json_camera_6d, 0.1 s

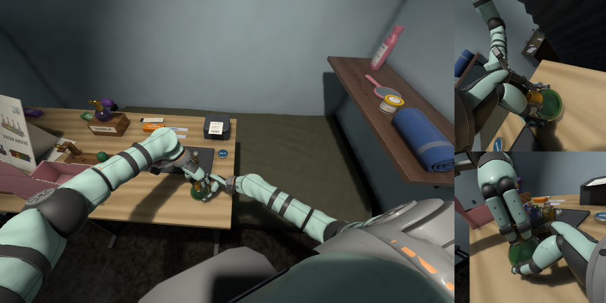R -102 148 683, -79 60 11, -44 -69 58, 62, tips 14 2 105, 18 75 105, 3 77 106. L -105 121 649, -2 63 77, -93 -30 22, 21, tips 14 -22 104, 20 -56 105, 4 -55 105. Base. Head -24 48. Camera 652, 2 -63 -77
{"right": {"position": [-0.102, 0.148, 0.683], "rotation": [-0.424, -0.410, -0.808, -0.438, -0.688, 0.579], "gripper": 0.062, "thumb": [0.014, 0.002, 0.105], "index": [0.018, 0.075, 0.105], "middle": [0.003, 0.077, 0.106]}, "left": {"position": [-0.105, 0.121, 0.649], "rotation": [-0.374, 0.713, -0.594, -0.927, -0.300, 0.223], "gripper": 0.021, "thumb": [0.014, -0.022, 0.104], "index": [0.020, -0.056, 0.105], "middle": [0.004, -0.055, 0.105]}, "base": [0.000, 0.000, 0.000], "head": [-0.421, 0.837]}

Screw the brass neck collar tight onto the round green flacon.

{"right": {"position": [-0.102, 0.149, 0.684], "rotation": [-0.427, -0.411, -0.806, -0.438, -0.686, 0.581], "gripper": 0.047, "thumb": [0.014, 0.031, 0.102], "index": [0.017, 0.057, 0.104], "middle": [0.004, 0.068, 0.105]}, "left": {"position": [-0.104, 0.120, 0.649], "rotation": [-0.199, 0.755, -0.625, -0.980, -0.166, 0.111], "gripper": 0.024, "thumb": [0.013, -0.021, 0.104], "index": [0.020, -0.058, 0.105], "middle": [0.004, -0.057, 0.105]}, "base": [0.000, 0.000, 0.000], "head": [-0.418, 0.836]}
